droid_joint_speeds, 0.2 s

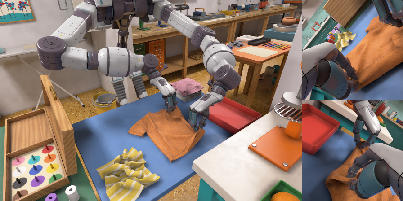R joints 91 48 -97 119 21 -72 92, 664 -113 48, 11 4 -99, 99 -6 11, 0, tips 22 57 150, 34 69 154, 6 67 153. L joints 90 12 -76 50 109 -55 -81, 872 -110 46, 20 -17 -97, 16 98 -14, 0, tips 22 -53 151, 31 -67 153, 6 -66 153. Torso joints 486. Base. Camera 1302 -621 585, -73 46 -51, 55 83 -5

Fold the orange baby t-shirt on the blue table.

[0.06, 0.02, 0.00, 0.00, 0.10, 0.04, -0.14, 1.00, 0.000, 0.000, 0.000, 0.000, 0.000, 0.000, 0.000, 0.000, 0.000, -0.03, 0.03, 0.03, 0.06, 0.00, 0.11, 0.18, 1.00, 0.000, 0.000, 0.000, 0.000, 0.000, 0.000, 0.000, 0.000, 0.000, 0.000, 0.000, 0.000, 0.00]
